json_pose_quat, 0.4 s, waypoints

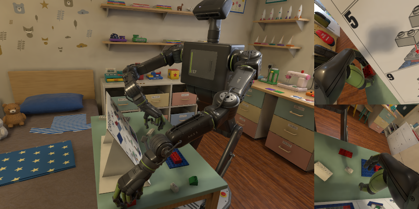R 381 -64 107, 0 0 -100, -65 76 0, 46, tips 15 16 124, 24 77 125, 6 77 125, -10 40 66, -21 39 59. L 689 155 18, -1 1 -100, -95 32 1, 44, tips 15 -18 124, 24 -77 125, 6 -77 125, -10 -40 67, -21 -39 60. Base. Camera 977 558 553, -66 -67 -35, -72 69 4
{"right": {"position": [0.381, -0.064, 0.107], "rotation": [0.002, -0.344, 0.939, -0.001], "gripper": 0.046, "thumb": [0.015, 0.016, 0.124], "index": [0.024, 0.077, 0.125], "middle": [0.006, 0.077, 0.125], "ring": [-0.010, 0.040, 0.066], "little": [-0.021, 0.039, 0.059]}, "left": {"position": [0.689, 0.155, 0.018], "rotation": [0.003, 0.585, -0.811, -0.005], "gripper": 0.044, "thumb": [0.015, -0.018, 0.124], "index": [0.024, -0.077, 0.125], "middle": [0.006, -0.077, 0.125], "ring": [-0.010, -0.040, 0.067], "little": [-0.021, -0.039, 0.060]}, "base": [0.000, 0.000, 0.000]}

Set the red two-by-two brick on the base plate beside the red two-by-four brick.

{"right": {"position": [0.382, -0.064, 0.107], "index": [0.024, 0.078, 0.125], "ring": [-0.010, 0.041, 0.065], "little": [-0.021, 0.039, 0.060]}, "left": {"position": [0.689, 0.155, 0.019], "rotation": [-0.001, 0.583, -0.813, -0.007], "gripper": 0.035, "thumb": [0.015, -0.022, 0.124], "index": [0.023, -0.072, 0.125], "middle": [0.006, -0.072, 0.125], "ring": [-0.010, -0.040, 0.066], "little": [-0.021, -0.039, 0.059]}}
